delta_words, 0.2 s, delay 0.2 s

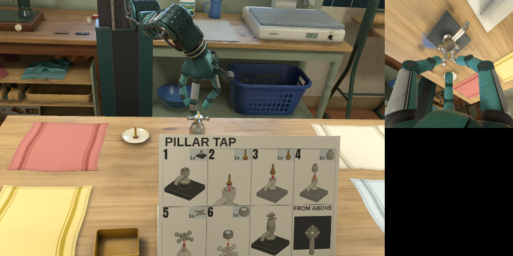R 44 487 848, -1 100 0, -94 0 -33, 37, tips 0 -27 153, 23 13 152, -23 13 152. Base. Camera 716, 4 55 83, 100 -7 0

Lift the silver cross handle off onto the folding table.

R down 5 tipaway 0 open 1t500500500i500500500m501500500 B500500500
